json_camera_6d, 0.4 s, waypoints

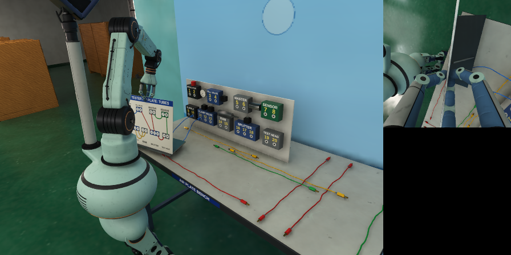R -262 -161 1445, -20 95 25, 84 4 53, 0, tips 0 -5 146, 9 5 143, 1 8 144. Base. Camera 738, -7 -91 -41
{"arm": {"position": [-0.262, -0.161, 1.445], "rotation": [-0.497, -0.315, 0.809, 0.845, 0.038, 0.534], "gripper": 0.000, "thumb": [0.000, -0.005, 0.146], "index": [0.009, 0.005, 0.143], "middle": [0.001, 0.008, 0.144]}, "base": [0.000, 0.000, 0.000]}

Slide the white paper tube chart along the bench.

{"arm": {"position": [-0.303, -0.176, 1.483], "rotation": [-0.497, -0.321, 0.806, 0.844, 0.035, 0.535], "gripper": 0.050, "thumb": [0.000, 0.031, 0.115], "index": [-0.025, -0.015, 0.106], "middle": [0.033, -0.020, 0.100]}, "base": [0.000, 0.000, 0.000]}
